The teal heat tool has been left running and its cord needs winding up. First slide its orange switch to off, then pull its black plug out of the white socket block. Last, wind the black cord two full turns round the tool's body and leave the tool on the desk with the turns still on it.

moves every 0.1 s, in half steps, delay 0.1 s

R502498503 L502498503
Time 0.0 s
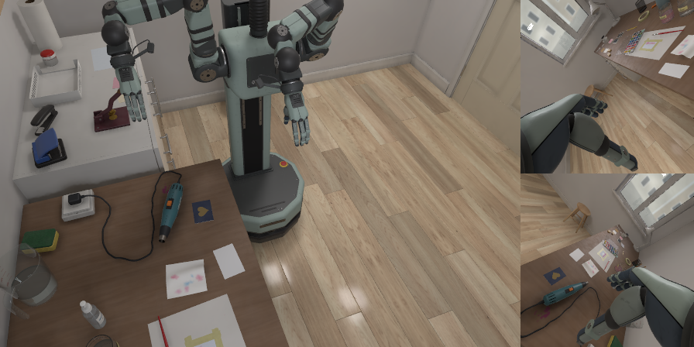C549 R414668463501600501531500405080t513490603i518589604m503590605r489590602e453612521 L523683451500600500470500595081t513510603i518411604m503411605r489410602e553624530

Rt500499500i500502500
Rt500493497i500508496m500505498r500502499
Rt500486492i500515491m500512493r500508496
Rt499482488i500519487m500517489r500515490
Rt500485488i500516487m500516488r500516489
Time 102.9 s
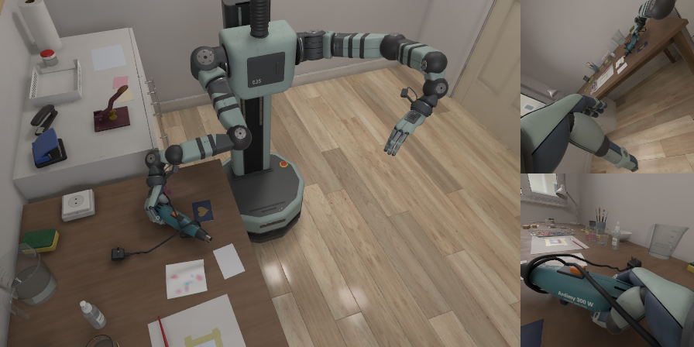C549 R423752423551573455442491419021t512517602i518554605m507547603r490546600e482719486 L608704460488598486572518567081t513511603i518411604m503410605r489410602e617666544

R502508501505500507500
R502502501503500504500
hold
R499502502
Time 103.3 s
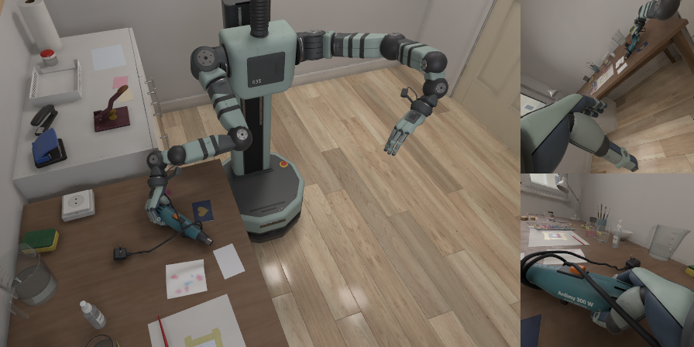C549 R423753423547577458442491419021t512517602i518554605m507547603r490546599e482722489 L608704460488598485572518567081t513511603i518411604m503410605r489410602e617666544

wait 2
R498500504
Rt510555465i498471484m497490494r500498500
R500498504t508551473i498475488m497492496
R502500505500500500500t507549476i499477489m497493496r500499500
R502500505t505540486i499482493m498496498r500502501
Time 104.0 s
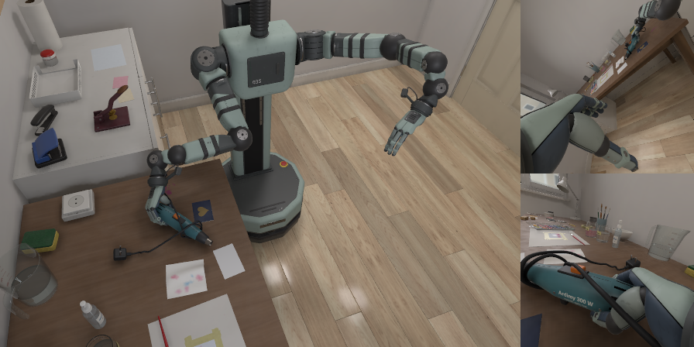C549 R423753423547577458442491419022t512516602i518554605m506548603r490547600e482723489 L608704460488598486572518567081t513511603i518411604m503410605r489410602e617666544

R502500505t502521497i500494498m498503500r500507502
R502500505t500502501i501505500m499512501r500512502
Rt500504501i501502500m499509501
R499498502t500501501i501505500m498511500r500513501
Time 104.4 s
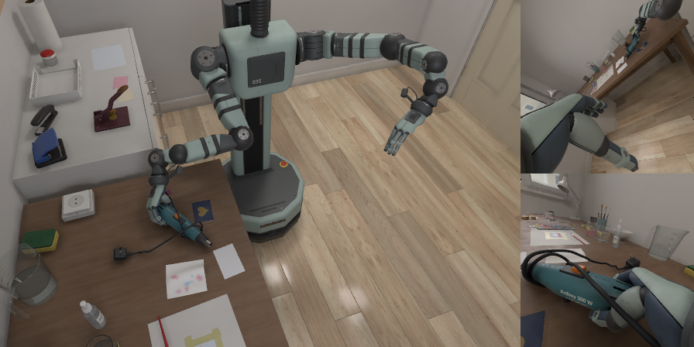C549 R424753424547578458442491419030t512515604i517560605m505556605r490553601e483723490 L608704460488598485572519567081t513511603i518411604m503410605r489410602e617666544

R499498502t501503501i501502500r500511501
Rt502500500i500505500m498509500r500513500
R501496503t502502500i500503500m499503500
Rt502498500i500506500m500503500r499510500
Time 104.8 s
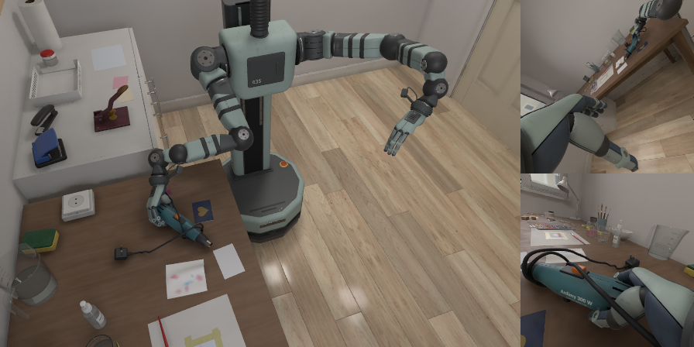C549 R424753425547578458442491419038t512514605i518565605m503566605r490567602e483723490 L608704460488598486572518567081t513511603i518411604m503410605r489410602e617666544

R501496503t501499500i500503500m501499500r500499500
Rt501495500i500506500m501503500r500499500
Rt501492499i500505500m500506500r500501500
Rt501491499
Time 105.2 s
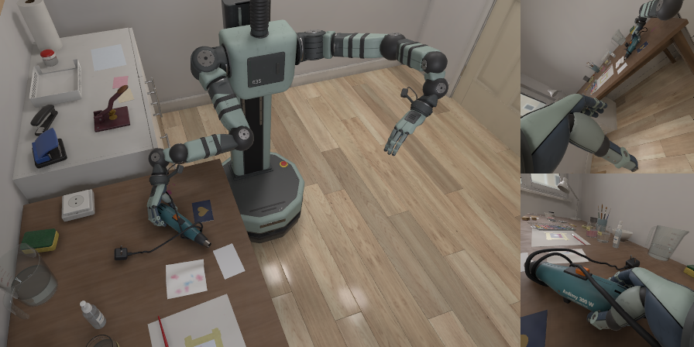C549 R424753425547577458442491419045t513511605i518570605m503568605r490570602e483723490 L608704460488598485572518567081t513511603i518411604m503410605r489410602e617666544

Rt501493499i500501500
Rm500501500
Rt501498500
hold
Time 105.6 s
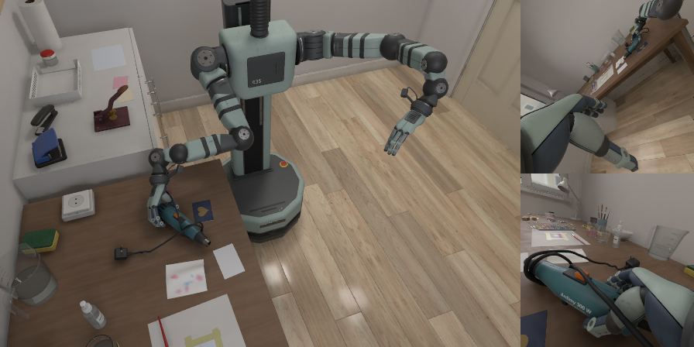C549 R424753425547577458442491419057t513503604i518573605m503573605r490573602e483723490 L608704460488598485572518567081t513511603i518411604m503410605r489410602e617666544

R499498502t500501501
Rt500502501
Rt500503501
Rt500504500
Rt500504500
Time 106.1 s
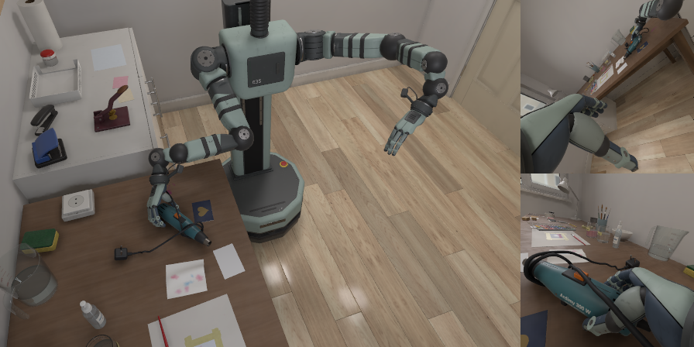C549 R424752425547577458442491419057t513503605i518572605m503573605r490573602e483723490 L608704460488598485572518567081t513511603i518411604m503410605r489410602e617666544

hold
Rt500503500
hold
R499500502t500503500
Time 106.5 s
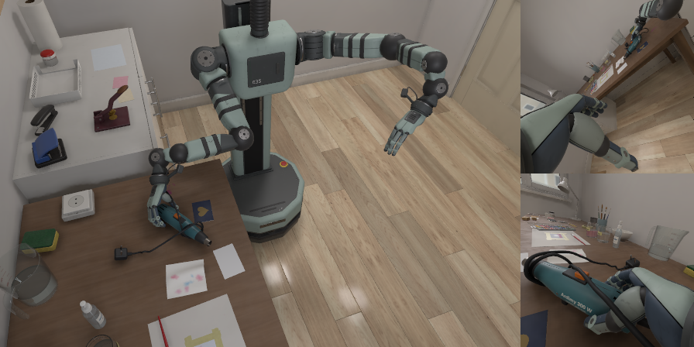C549 R424752425547577458442491419054t513505605i518572605m503573605r490573602e483723490 L608704460488598485572518567081t513511603i518411604m503410605r489410602e617666544

hold
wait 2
R492492507
R487482513t500501500
R481476515
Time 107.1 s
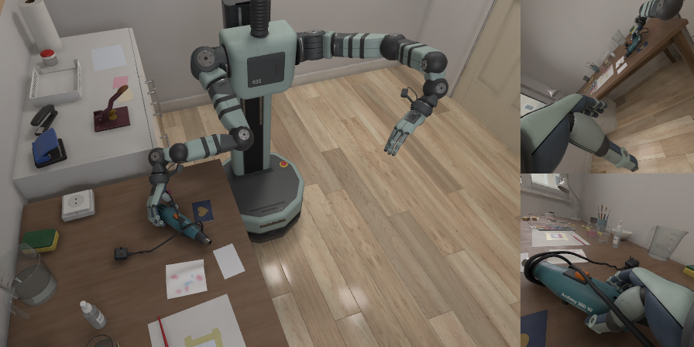C549 R424751426547577458442491419053t513507605i518572605m503573605r490573602e482725491 L608704460488598486572518567081t513511603i518411604m503410605r489410602e617666544

R480474517
R480474519
R480474517
R481476515
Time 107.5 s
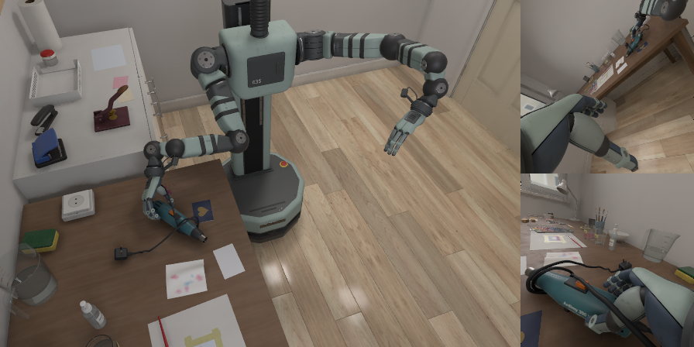C549 R420747429547577458442491419053t512507605i518572605m503573605r490573602e479729493 L608704460488598485572518567081t513511603i518411604m503410605r489410602e617666544

R484478514t500501500
R488486510
hold
Rt501500500
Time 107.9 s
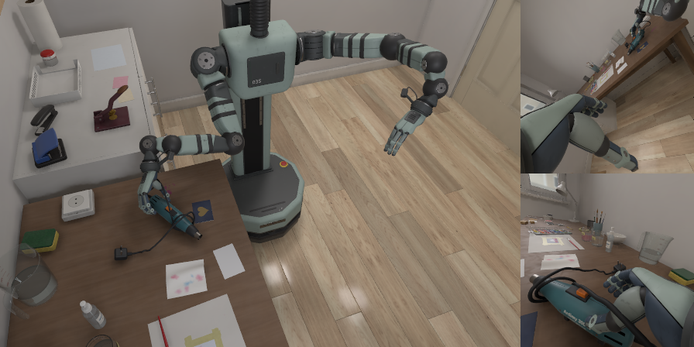C549 R418743431547577458442491419053t512507605i518572605m503573605r490573602e475732493 L608704460488598485572518567081t513511603i518411604m503410605r489410602e617666544

hold
R498498504
R496490507499502497500
R492482512497502496500
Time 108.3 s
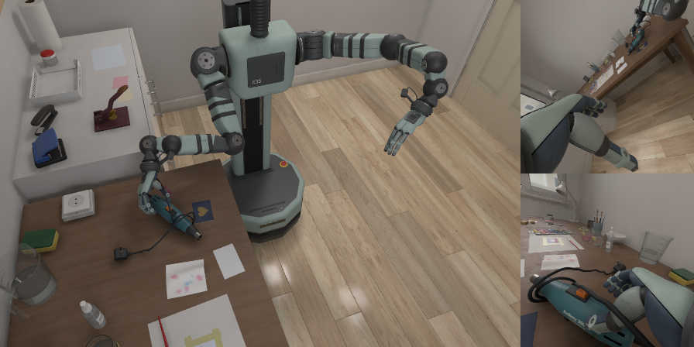C549 R418743431548577458442491419054t513506605i518572605m503573605r490573602e475732493 L608704460488598486572518567081t513511603i518411604m503410605r489410602e617666544

R484478514496502494500
R478478518495504493500
R472482520495504493500
R470486521495502493500
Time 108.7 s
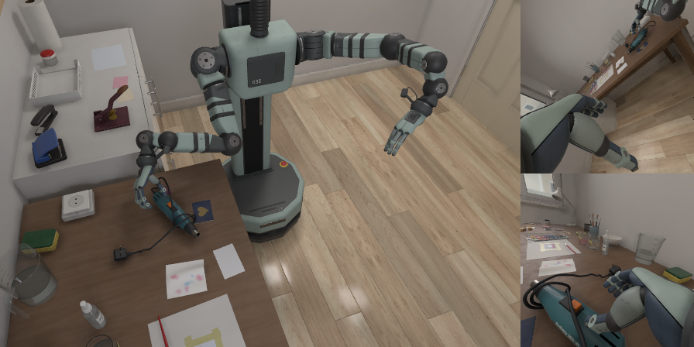C549 R415739434550574454440491421053t513506605i518572605m503573605r490573602e473731492 L608704460488598485572518567081t513511603i518411604m503410605r489410602e617666544

R466488519493502492500
R467490517493504492500
R470490516495504493500
R478490514496502494500
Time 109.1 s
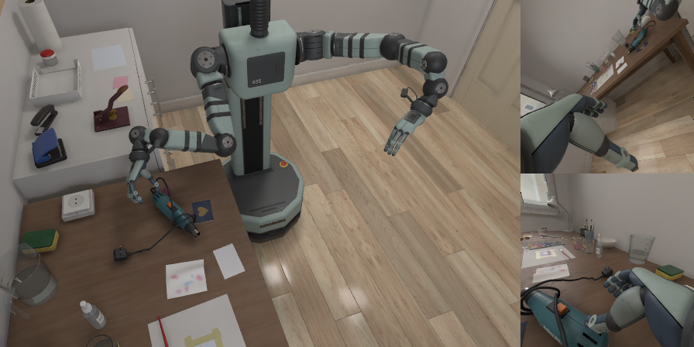C549 R408736437552569450438491422053t513506605i518572605m503573605r490573602e468729488 L608704460488598485572518567081t513511603i518411604m503410605r489410602e617666544

R487494509
R494498504498500499500
hold
hold
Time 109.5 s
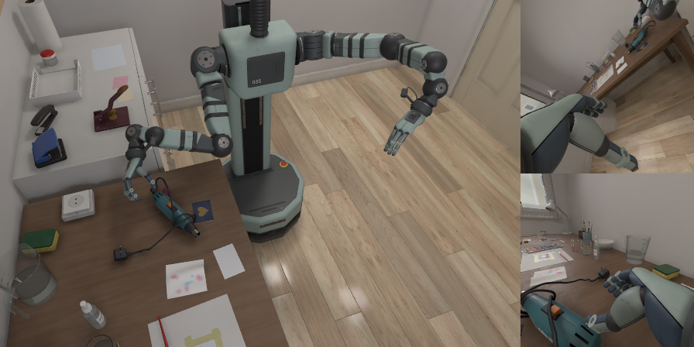C549 R406735439554567448437491423053t513506605i518572605m503573605r490573602e465728486 L608704460488598485572518567081t513511603i518411604m503410605r489410602e617666544

R499480502499502497500
R498458499496504494500t500498500i500502500m500502500r500502500
R497434496493508492500t500495500i500505500m500505500r500505500
R497418492491510491500t500491500i500509500m500508500r500508500
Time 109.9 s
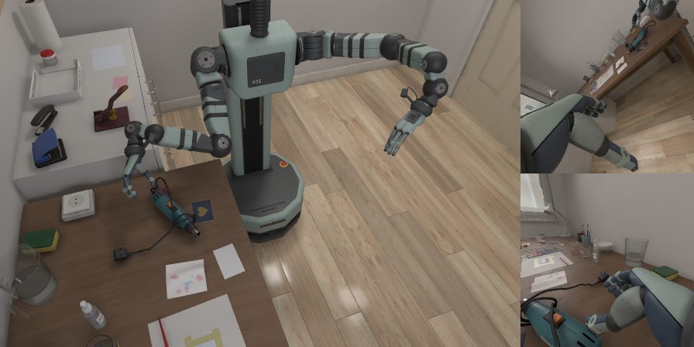C549 R406730438554564446435491424055t513506605i518573605m503573605r490574602e464728487 L608704460488598485572518567081t513511603i518411604m503410605r489410602e617666544

R498408490491510491500t500489500i500510500m500510500r500510500
R500412491491508491500t500488499i500511499m500511500r500510500
R500428491493506492500t500491498i500508498m500510500r500508500
R498450495496506496500t500495499i500505499r500506500
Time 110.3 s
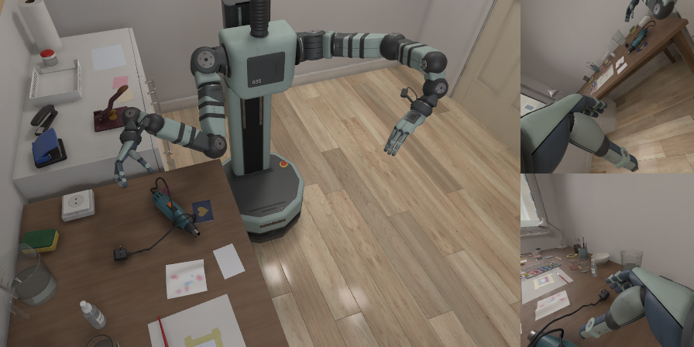C549 R406711436554558439430491429080t513493604i518586605m503585605r489586602e460728485 L608704460488598485572518567081t513511603i518411604m503410605r489410602e617666544

R499474497497504496500
hold
hold
hold
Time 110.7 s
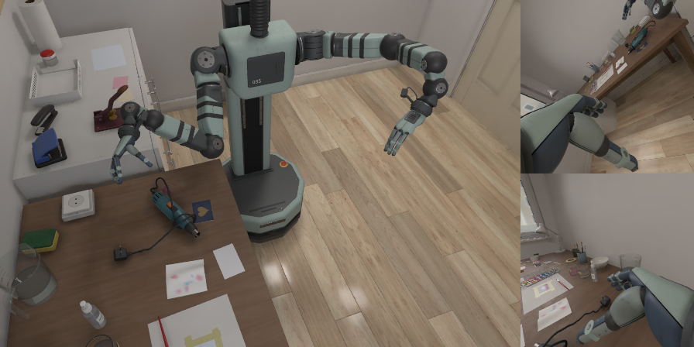C549 R406707435554556437428491431080t513489603i518590604m503590605r489590602e457727485 L608704460488598485572518567081t513511603i518411604m503410605r489410602e617666544

hold
hold
hold
hold
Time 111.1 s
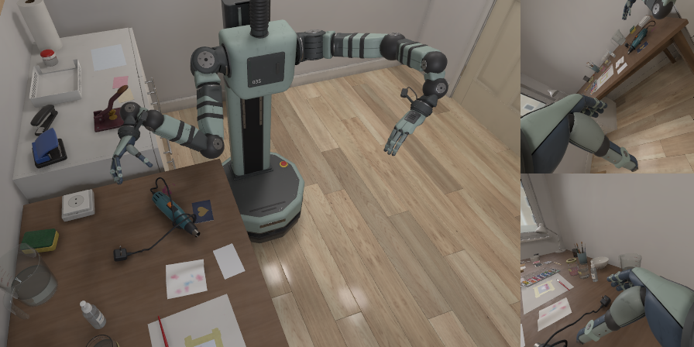C549 R406707435554556437428491431080t513489603i518590604m503590605r489590602e457727485 L608704460488598485572518567081t513511603i518411604m503410605r489410602e617666544

R499498502
hold
hold
hold
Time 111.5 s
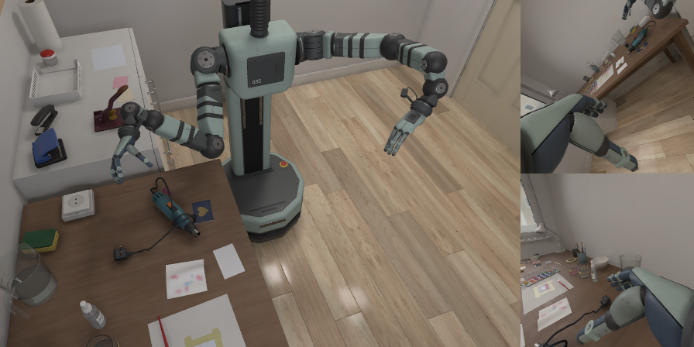C549 R406707435554556437428491431080t513489603i518590604m503590605r489590602e457727485 L608704460488598485572518567081t513511603i518411604m503410605r489410602e617666544

done
